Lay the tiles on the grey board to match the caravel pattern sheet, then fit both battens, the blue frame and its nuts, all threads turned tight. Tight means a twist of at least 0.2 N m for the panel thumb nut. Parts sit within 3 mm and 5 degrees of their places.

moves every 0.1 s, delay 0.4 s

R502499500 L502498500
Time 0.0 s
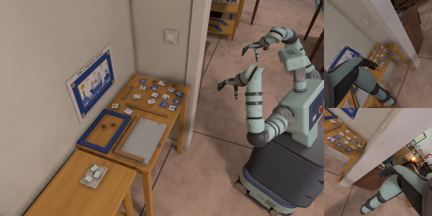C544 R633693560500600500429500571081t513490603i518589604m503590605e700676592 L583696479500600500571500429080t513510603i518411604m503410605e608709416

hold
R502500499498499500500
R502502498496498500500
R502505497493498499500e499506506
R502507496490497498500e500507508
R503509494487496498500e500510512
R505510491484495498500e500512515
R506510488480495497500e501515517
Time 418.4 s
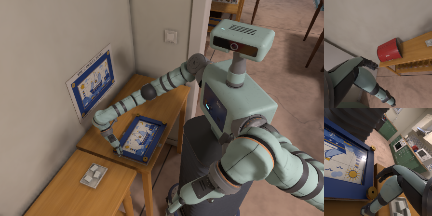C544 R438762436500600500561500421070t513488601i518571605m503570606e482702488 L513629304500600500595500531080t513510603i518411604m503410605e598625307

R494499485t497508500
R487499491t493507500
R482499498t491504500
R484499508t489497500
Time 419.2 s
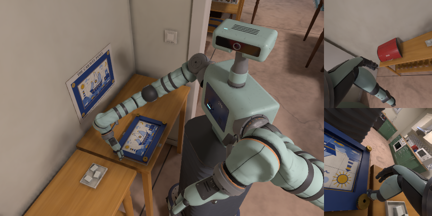C544 R439761430500600500561500421038t517520604i518571605m503570606e482701484 L515629303500600500595500531080t513510603i518411604m503410605e598625307

R517499504t512489501
R515498493t512498501
R509498485t513504501
R499499482t508508501
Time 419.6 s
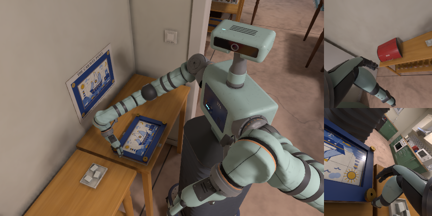C544 R439761436499600500562501421051t498507602i518571605m503570606e482702489 L514629303500600500595500531080t513510603i518411604m503410605e598625306

R490499485t502510501
R485498495t497509500
R484498503t491510501
R489498510t487508501
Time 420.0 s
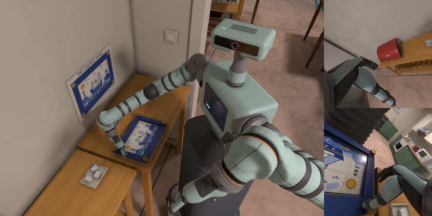C544 R443761434499600500561501421061t515497604i518571605m503570606e484705492 L514629304500600500595500531080t513510603i518411604m503410605e598626306

R495498513t482504501
R503499512t482501501
R510499508t484500500
R514498501t484500500
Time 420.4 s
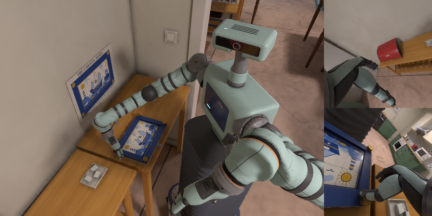C544 R438761432500600501560500420049t533509603i518571605m503570606e482701485 L515629303500600500595500531080t513510603i518411604m503410605e598625307

R515498494t485501499
R510498487t488504499
R502498483
R492498483t489511499
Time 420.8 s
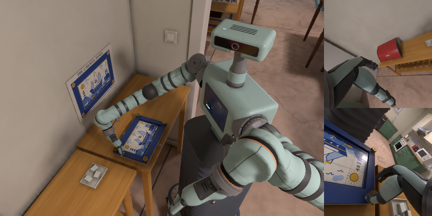C544 R440761436499600501561501421049t515509604i518571605m503570606e483703491 L514629303500600500595500531080t513510603i518411604m503410605e598626306

R484498488t486513499
R482499497t482513499
R484499504t477512499
R491499509t473508499
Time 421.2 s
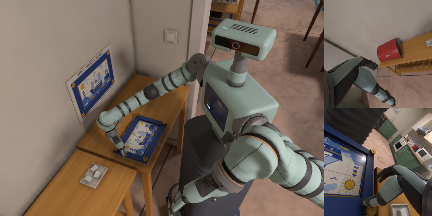C544 R443761433500600501560501420057t516501604i518571605m503570606e484705491 L515629304500600500595500531080t513510603i518411604m503410605e598626306

R496499511t471505498
R494499513t472504497
R492498513t477506496
R495497509t491503498
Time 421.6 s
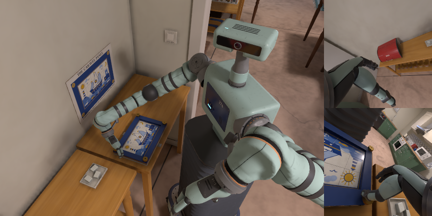C544 R438761434500600501560501420047t528511604i518571605m503570606e482701486 L516629304499600500595500531080t513510603i518411604m503410605e598625307

Rt509496502
Rt514494503
Rt514495503
Rt508497501
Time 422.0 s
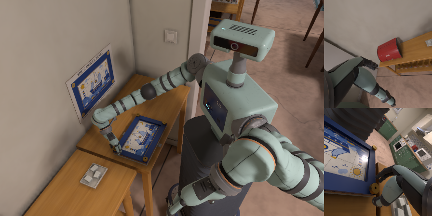C544 R435761439500600500561500421043t496515601i518571605m503570606e481701488 L514630303500600500595500531080t513510603i518411604m503410605e598626306

hold
R503499497
R507500490
R511501490
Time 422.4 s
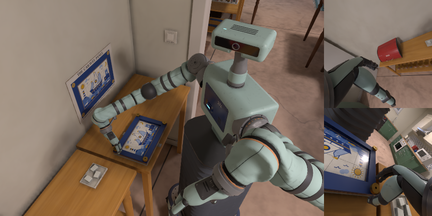C544 R436761440500600500561500421049t510509604i518571605m503570606e481701489 L515629303500600500595500531080t513510603i518411604m503410605e598626306

R515500497
R516498498
R515498492t502506500
R508498485
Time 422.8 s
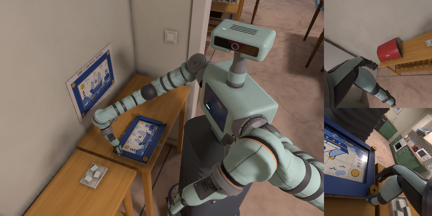C544 R437761437500600500561501421050t512508604i518571605m503570606e482701488 L514629303500600500595500531080t513510603i518411604m503410605e598626306

R498498482t499509500
R490498486t495509500
R483499495t492507501
R483499505t489501501
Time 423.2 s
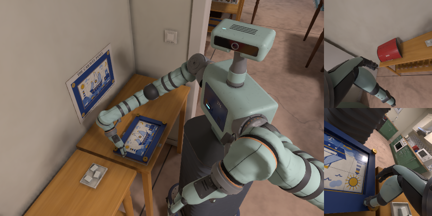C544 R443762435499600501561501421055t516502604i518571605m503570606e484705492 L514629304500600500595500531080t513510603i518411604m503410605e598626306

R489500514t487493501
R497500519t490488500
R507500520t495485500
R514499513t502485500
